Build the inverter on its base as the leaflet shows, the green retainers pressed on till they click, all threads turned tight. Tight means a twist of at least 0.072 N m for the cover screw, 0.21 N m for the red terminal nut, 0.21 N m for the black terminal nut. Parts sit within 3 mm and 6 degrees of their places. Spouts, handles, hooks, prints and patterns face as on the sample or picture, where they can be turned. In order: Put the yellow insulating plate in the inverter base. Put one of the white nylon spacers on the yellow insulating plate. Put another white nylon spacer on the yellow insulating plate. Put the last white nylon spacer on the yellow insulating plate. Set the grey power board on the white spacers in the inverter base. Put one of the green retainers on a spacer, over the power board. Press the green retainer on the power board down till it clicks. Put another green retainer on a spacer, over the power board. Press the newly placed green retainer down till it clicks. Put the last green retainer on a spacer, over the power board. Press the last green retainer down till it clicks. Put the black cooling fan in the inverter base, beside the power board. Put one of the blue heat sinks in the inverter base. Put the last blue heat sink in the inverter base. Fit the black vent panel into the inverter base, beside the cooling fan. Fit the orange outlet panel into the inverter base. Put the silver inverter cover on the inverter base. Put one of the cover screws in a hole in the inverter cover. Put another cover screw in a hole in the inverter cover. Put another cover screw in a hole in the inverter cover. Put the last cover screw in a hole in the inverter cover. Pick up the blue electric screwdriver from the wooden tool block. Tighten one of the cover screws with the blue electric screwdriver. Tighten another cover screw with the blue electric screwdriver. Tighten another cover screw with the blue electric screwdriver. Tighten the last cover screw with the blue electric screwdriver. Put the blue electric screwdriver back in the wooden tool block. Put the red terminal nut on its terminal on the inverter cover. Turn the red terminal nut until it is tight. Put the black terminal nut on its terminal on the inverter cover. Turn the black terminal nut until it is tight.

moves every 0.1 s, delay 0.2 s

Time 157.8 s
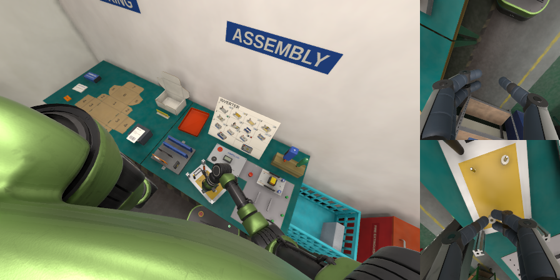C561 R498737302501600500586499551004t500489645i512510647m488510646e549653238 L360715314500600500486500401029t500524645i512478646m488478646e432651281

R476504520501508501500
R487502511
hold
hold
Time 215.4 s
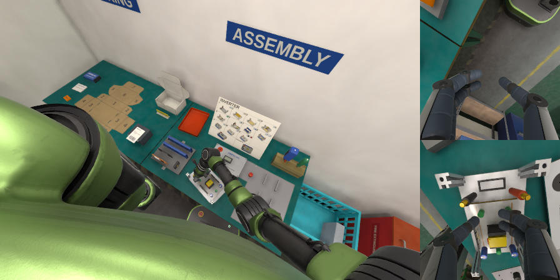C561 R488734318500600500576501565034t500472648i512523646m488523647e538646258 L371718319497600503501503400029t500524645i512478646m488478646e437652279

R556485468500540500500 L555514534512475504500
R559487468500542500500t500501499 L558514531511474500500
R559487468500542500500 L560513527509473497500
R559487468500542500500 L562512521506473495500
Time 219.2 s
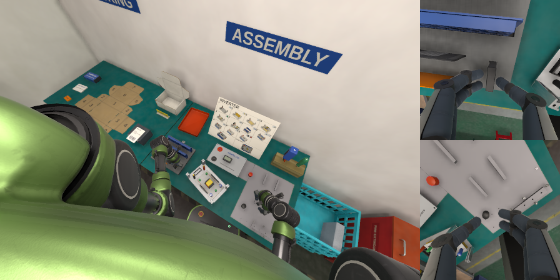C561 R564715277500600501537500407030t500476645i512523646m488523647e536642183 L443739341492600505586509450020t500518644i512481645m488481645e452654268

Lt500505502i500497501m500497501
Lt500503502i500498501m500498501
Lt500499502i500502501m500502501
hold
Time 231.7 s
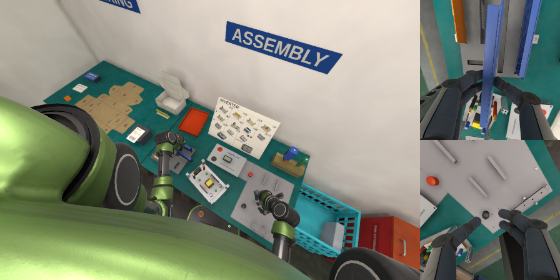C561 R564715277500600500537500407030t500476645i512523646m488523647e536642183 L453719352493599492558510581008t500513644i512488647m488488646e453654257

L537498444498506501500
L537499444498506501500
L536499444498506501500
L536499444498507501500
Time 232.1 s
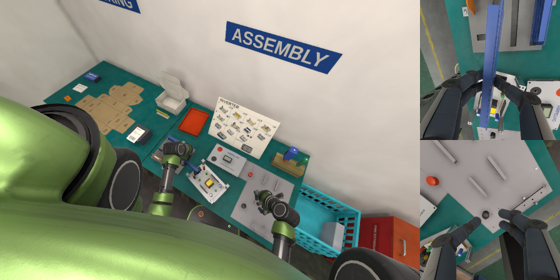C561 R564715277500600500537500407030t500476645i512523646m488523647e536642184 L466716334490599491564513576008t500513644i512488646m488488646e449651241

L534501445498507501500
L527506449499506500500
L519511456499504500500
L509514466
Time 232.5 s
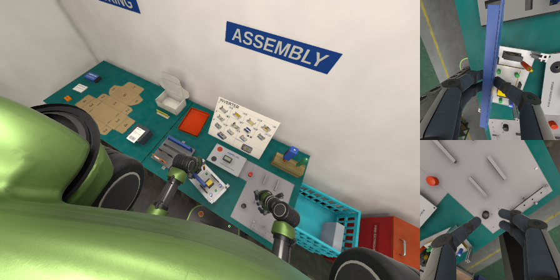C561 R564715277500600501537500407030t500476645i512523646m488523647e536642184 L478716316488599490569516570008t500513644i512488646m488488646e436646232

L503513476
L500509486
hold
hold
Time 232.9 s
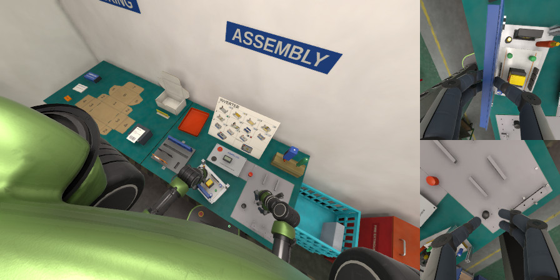C561 R564715277500600501537500407030t500476645i512523646m488523647e536642184 L482720303487599489572517568008t500513644i512488646m488488646e424643232

hold
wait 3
L501500501
hold
hold
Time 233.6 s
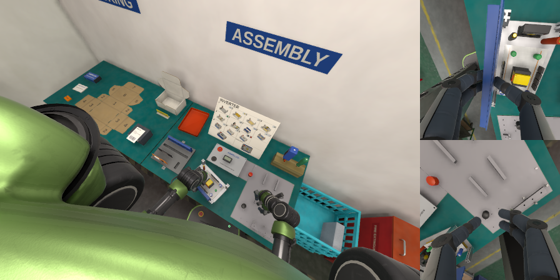C561 R564715277500600501537500407030t500476645i512523646m488523647e536642184 L482721301487599489572517568008t500513644i512488646m488488646e423642232

L500499500
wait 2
L500500500
L500503500
L500505500
L500507500
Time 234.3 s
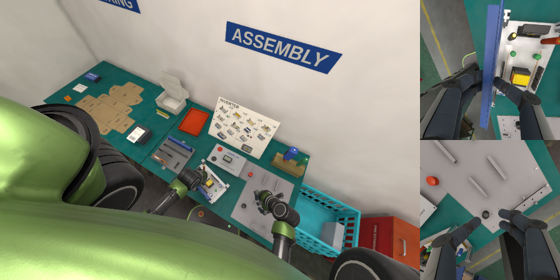C561 R564715277500600501537500407030t500476645i512523646m488523647e536642184 L482721302487599489572517568008t500513644i512488646m488488646e423643232

L499507499t500475487
L499507499
L500506500
L500506500
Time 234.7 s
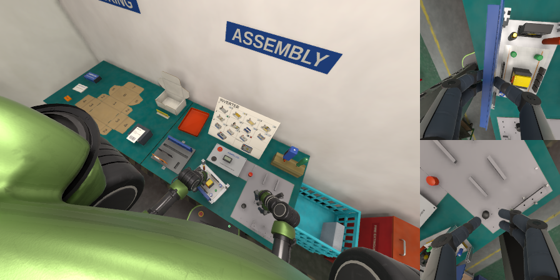C561 R564715277500600501537500407030t500476645i512523646m488523647e536642184 L482724301487599489572517568008t500513644i512488646m488488646e423643232

L500507500
L500507500
L500507500
L500507500
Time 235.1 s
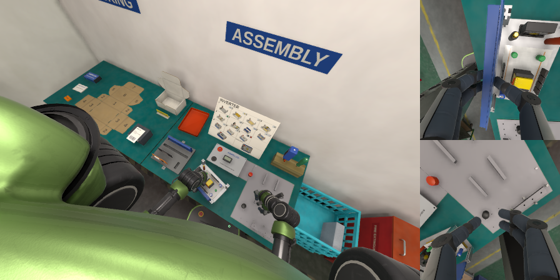C561 R564715277500600501537500407030t500476645i512523646m488523647e536642184 L482726301487599489572517568008t500513644i512488646m488488646e424643232

L500507500
L500506500
L500506500
L500507500
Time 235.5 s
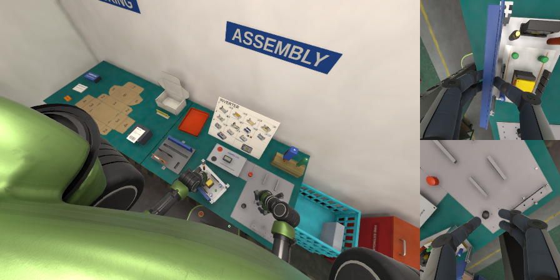C561 R564715277500600501537500407030t500476645i512523646m488523647e536642184 L482729302487599489572517568008t500513644i512488646m488488646e424643233

L500507500
L500507500
L500507500
L500507500
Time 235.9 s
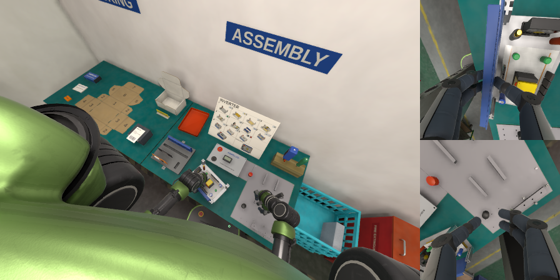C561 R564715277500600501537500407030t500476645i512523646m488523647e536642184 L482731301487599489572517568008t500513644i512488646m488488646e425644233

L500507500
L500507500
L500507500t500476488i500524488m500523488
L500506500
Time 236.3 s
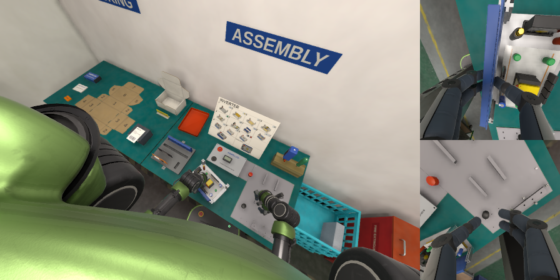C561 R564715277500600501537500407030t500476645i512523646m488523647e536642184 L482734301487599489572517568008t500513644i512488646m488488646e425644234

L500506500
L500507500
L500507500
L500507500
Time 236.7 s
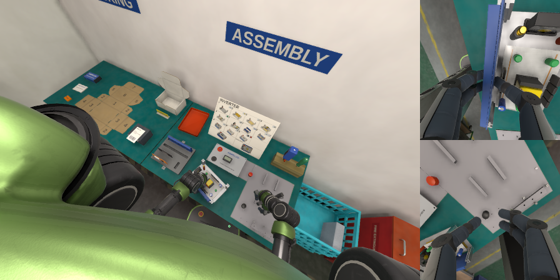C561 R564715277500600501537500407030t500476645i512523646m488523647e536642184 L482736301487599489572517568008t500513644i512488646m488488646e426645235

L500506500
L500507500
L500505500
hold
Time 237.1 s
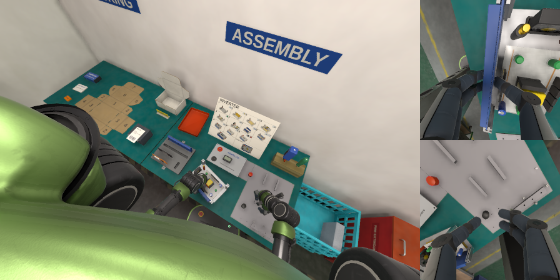C561 R564715277500600501537500407030t500476645i512523646m488523647e536642184 L482739301487599489572517568008t500513644i512489646m488488646e426645235

hold
hold
Lt500477488i500522488m500522489
L500501500t500488495i500511495m500511495
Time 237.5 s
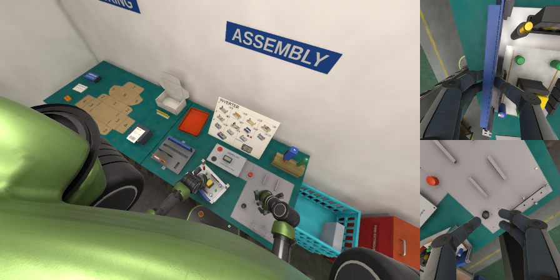C561 R564715277500600501537500407030t500476645i512523646m488523647e536642184 L482740302487599489572517568008t500513644i512489646m488488646e427645236

Lt500501500i500500501m500500501
Lt500502500i500499500m500499500
Lt500503500i500498500m500498500
Lt500504500i500497499m500497499
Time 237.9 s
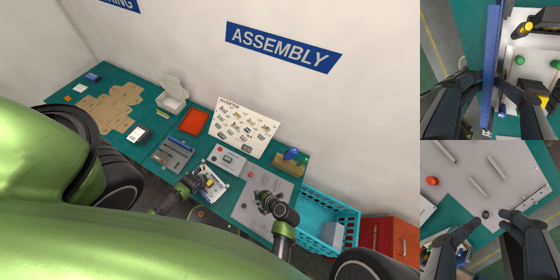C561 R564715277500600501537500407030t500476645i512523646m488523647e536642184 L482740302487599489572517568010t500514645i512487647m488487647e427645236

Lt500508501i500492500m500493500
Lt500510501m500493500
Lt500511502i500495500m500495500
Lt500512502m500498500
Lt500513503
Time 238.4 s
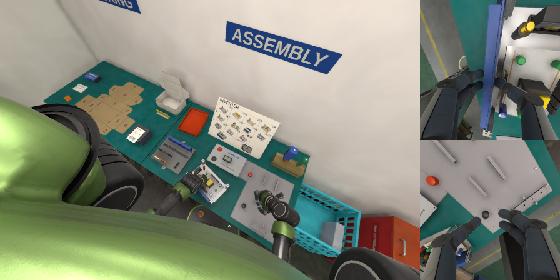C561 R564715277500600501537500407030t500476645i512523646m488523647e536642184 L482740301487599489572517568018t500516643i512481647m488481646e427645236

L502494502t500514503
L503485502t500514503
L502477505500503500500t500514503
L500473507500506500500t500513502i500498500m500498500
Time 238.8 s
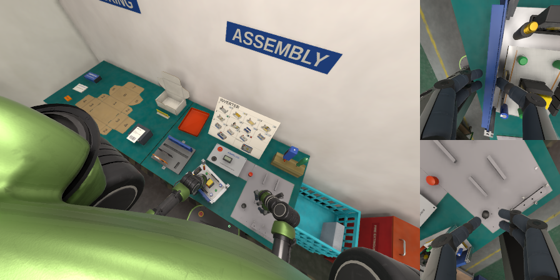C561 R564715277500600501537500407030t500476645i512523646m488523647e536642184 L482740301487599489572517568023t500519644i512479647m488479646e427645236

L494476514499514501500t500499500
L490482522497523501500t500493499
L486488531496532501500t500491499
L484491536495537501500
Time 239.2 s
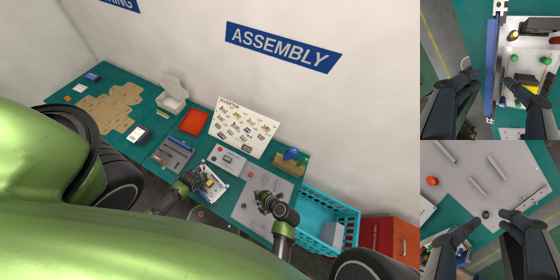C561 R564715277500600501537500407030t500476645i512523646m488523647e536642184 L481732303486599490576517563038t500533647i512478647m488478646e427644233

L483493539496540501500
L483493541496541501500
L482493540496542501500
L482493540495541502500
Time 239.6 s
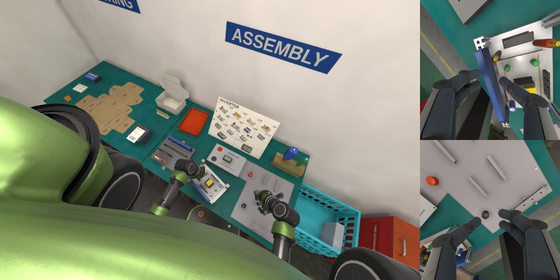C561 R564715277500600501537500407030t500476645i512523646m488523647e536642184 L476728314481598491593521529031t500524646i512477647m488477646e441648236

L482494539495541502500
L482496539495541502500
L482497539495541501500
L482498539495541501500
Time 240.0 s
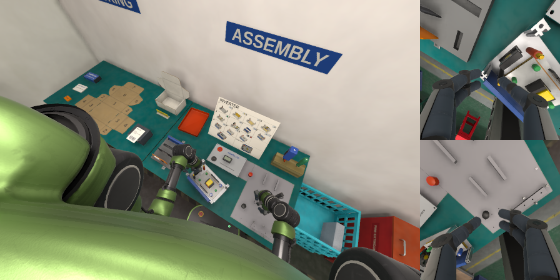C561 R564715277500600501537500407030t500476645i512523646m488523647e536642184 L470726327477597497596522482030t500524646i512477647m488477646e449653249

L482499538495540501500
L482499538495540502500
L482500540496540502500
L482502544498541502500
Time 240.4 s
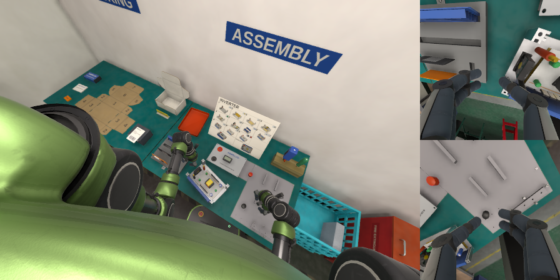C561 R564715277500600501537500407030t500476645i512523646m488523647e536642183 L464726340475597503576521439030t500524646i512477647m488477646e452654265

L482504545499541502500
L482505544498541502500
L482505538496540502500
L482504532493539503500
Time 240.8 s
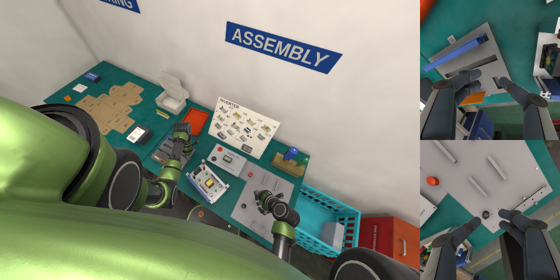C561 R564715277500600501537500407030t500476645i512523646m488523647e536642183 L458727355476597511540520411030t500524646i512477647m488477646e454653280

L482504529493538503500
L482504530493538503500
L483505531494537502500
L485504530495534501500
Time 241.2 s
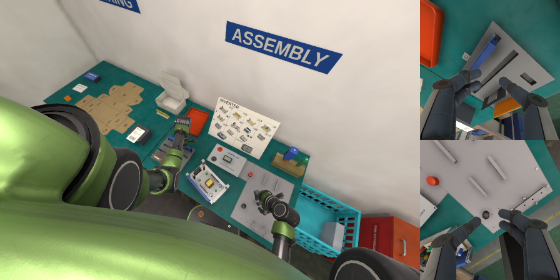C561 R564715277500600500537500407030t500476645i512523646m488523647e536642183 L452728367480597515496515401030t500524646i512477647m488477646e455650293

L488503524497528501500
L491502518498521501500
L494501511499513501500
L497500506
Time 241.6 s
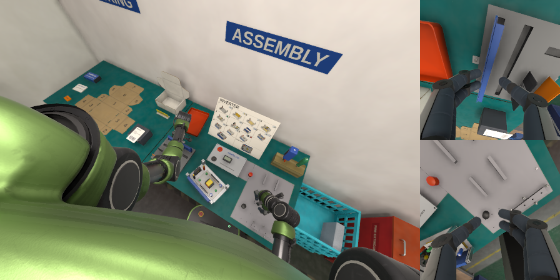C561 R564715277500600500537500407030t500476645i512523646m488523647e536642183 L447730377485598516458508410030t500524646i512477647m488477646e456647303

L499500501500503500500
hold
hold
hold
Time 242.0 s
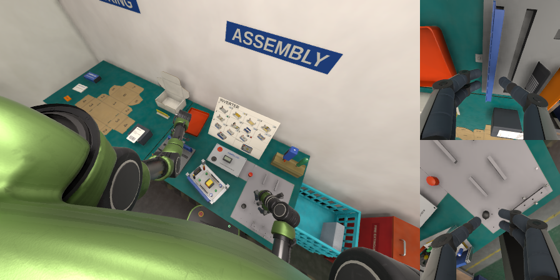C561 R564715277500600500537500407030t500476645i512523646m488523647e536642183 L445731380486598517448507415030t500524646i512477647m488477646e456646305

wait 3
L500499498
hold
hold
L500499499
hold
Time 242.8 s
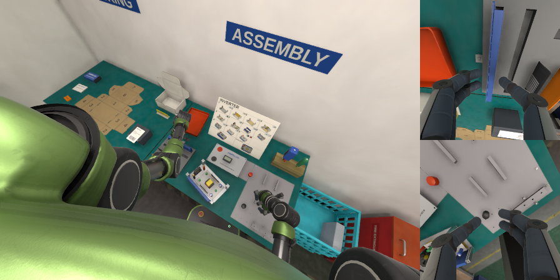C561 R564715277500600500537500407030t500476645i512523646m488523647e536642183 L445731380486598517447507415030t500524646i512477647m488477646e456646305

hold
L500507499
L500515499t500499500
L500521499t500495498i500503499m500503499
L500521499t500498500i500503500m500502500
L500518499t500495498i500504499m500504499
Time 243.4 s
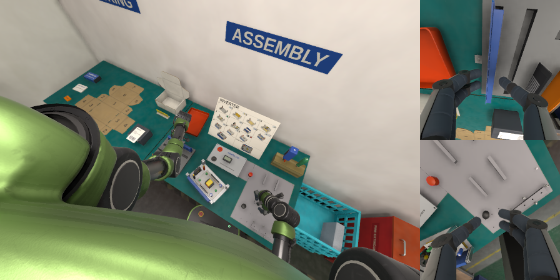C561 R564715277500600500537500407030t500476645i512523646m488523647e536642183 L445733380486598517447507415030t500524646i512477647m488477646e456646306

L500514499t500491497i500507498m500507498
L500508499t500499500i500501500m500501500
Lt500504502i500498501m500498501
hold
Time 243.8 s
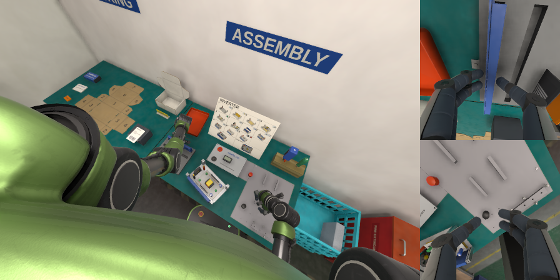C561 R564715277500600500537500407030t500476645i512523646m488523647e536642183 L445739380486598517447507415020t500518644i512481646m488481645e456644309

Lt500498501i500502501m500502501
Li500504500m500504500
Lt500495500i500505500
Lt500495500i500505500m500505500
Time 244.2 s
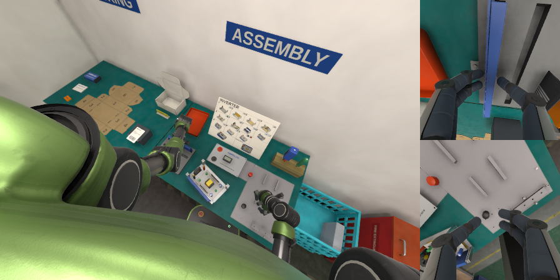C561 R564715277500600500537500407030t500476645i512523646m488523647e536642183 L445740380486598517447507415023t500521646i512480646m488480646e456643310

Lt500495500i500505500m500504500
Lt500495500i500505500m500504500
Lt500495498i500504499m500503499
L500500499t500485492i500512494m500511495
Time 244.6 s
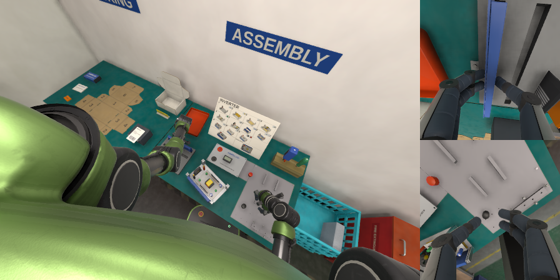C561 R564715277500600500537500407030t500476645i512523646m488523647e536642183 L445740380486598517447507415012t500515646i512486647m488485647e456643310

Lt500475486i500520490m500519491
Lt500474484i500523488m500522489
Lt500475486i500522489
hold
Lt500476487
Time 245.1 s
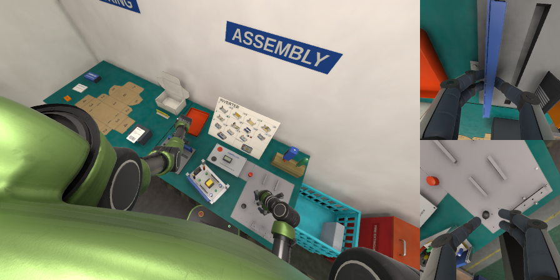C561 R564715277500600500537500407030t500476645i512523646m488523647e536642183 L445741380486598517447507415008t500511644i512487646m488487646e456643310

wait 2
L500489499
L500479499
L500468499
L502462498501497500500
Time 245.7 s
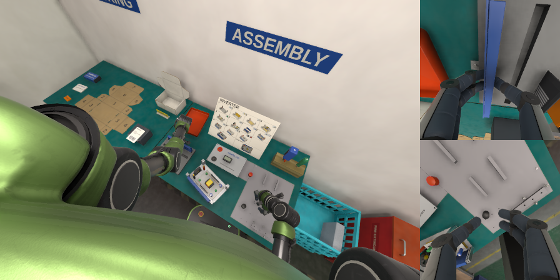C561 R564715277500600500537500407030t500476645i512523646m488523647e536642183 L445739380486598517447507415008t500511644i512487646m488487646e456644310

L509461493501489500500
L517463490502480500500
L523469495507475499500
L526473505512474497500
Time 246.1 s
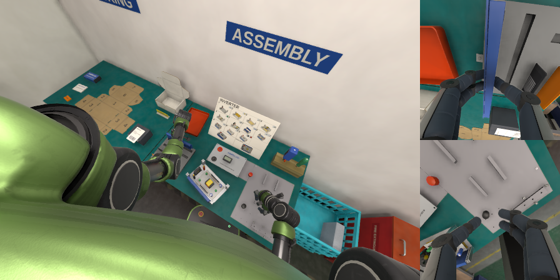C561 R564715277500600500537500407030t500476645i512523646m488523647e536642183 L447727379485597517453508412008t500511644i512487646m488487646e456647304

L527480507514472495500
L529485504513469494500
L529492495509465493500
L530497486504462493500
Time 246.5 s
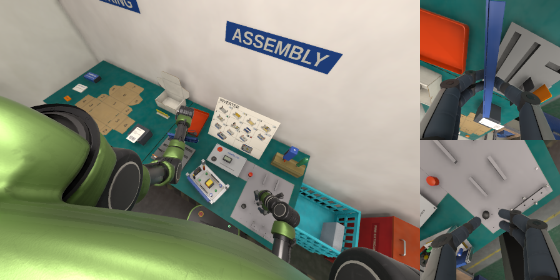C561 R564715277500600500537500407030t500476645i512523646m488523647e536642183 L455719380482596524482521404008t500511644i512487646m488487646e457648300

L530499477500461493500t500477488i500523489
L529499471497460493500
L528498465494461494500
L527496460491462495500
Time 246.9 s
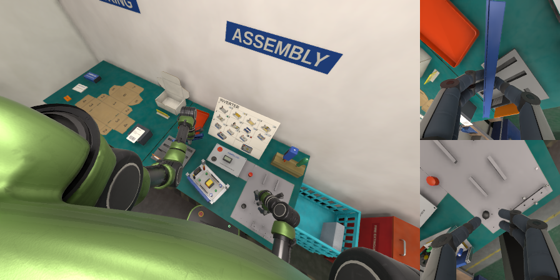C561 R564715277500600500537500407030t500476645i512523646m488523647e536642183 L465718376480596520525525407008t500511644i512487646m488487646e458649297

L525495454488464497500
L524493452487465499500
L524494454489464500500
L526495459492462500500
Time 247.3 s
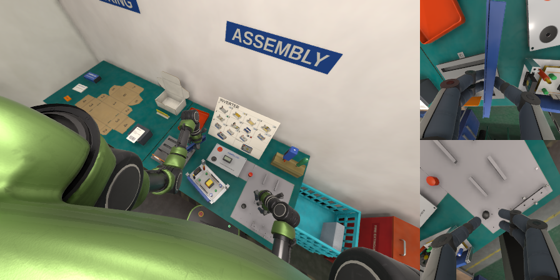C561 R564715277500600500537500407030t500476645i512523646m488523647e536642183 L474717362479598501564514424008t500511644i512487646m488487646e457651292

L529497464496460500500
L530498468498459500500
L531499470500458500500
L531499471500458500500
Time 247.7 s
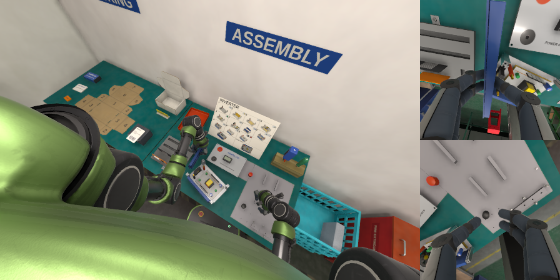C561 R564715277500600500537500407030t500476645i512523646m488523647e536642183 L483716349482597484590510458008t500511644i512487646m488487646e456653283

L532499471501458500500
L532499472501458499500
L532503472501458499500
L530507472501459499500
